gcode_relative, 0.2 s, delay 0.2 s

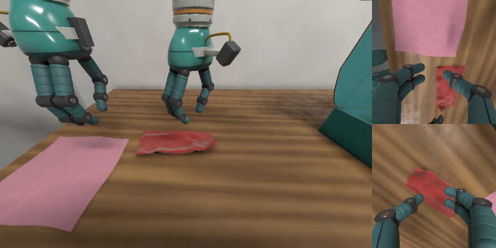R 439 -12 921, 1 -1 -100, -68 74 -1, 37, tips 0 -28 145, 12 26 146, -12 26 146. L 401 173 943, -1 0 -100, 100 0 -1, 32, tips 0 25 145, 12 -24 146, -12 -24 146. Base. Head 0 35. Camera 196 0 1055, 82 0 -57, 0 -100 0

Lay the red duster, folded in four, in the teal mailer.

T1 G91 G1 X4.6 Y6.1 Z-7.1 A-0.1 B-0.1 C-7.1 S36.9
T2 G91 G1 X0.1 Y11.4 Z-1.1
